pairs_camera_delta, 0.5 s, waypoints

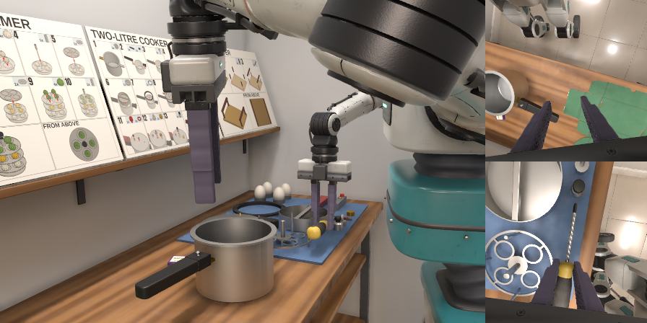R 209 163 1102, 1 99 12, 89 5 -46, 26. L -44 29 554, 4 94 33, -6 33 -94, 55. Base. Camera 412, -3 -99 -16

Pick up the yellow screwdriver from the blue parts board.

R: position x=-35 y=-102 z=-43 rotation rx=-5.0 ry=-1.9 rz=+2.2 grip=-26 | L: position x=+29 y=-81 z=+107 rotation rx=+23.5 ry=+7.5 rz=-1.7 | base forward=+0 left=+0 turn_left=+0.0
